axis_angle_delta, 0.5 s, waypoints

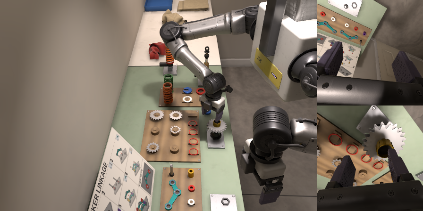R 278 -63 140, 0 0 -100, -58 81 0, 63. L 371 499 433, 0 0 -100, 0 100 0, 94. Base. Camera 651 876 1040, -11 -76 -64, -98 19 -6

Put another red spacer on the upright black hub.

right position: 5.5 -8.0 -4.7; rotation: 0.01 0.07 1.00 1.9; gripper: 5.4
left position: 0.0 0.0 0.0
base: 0.0 0.0 0.0
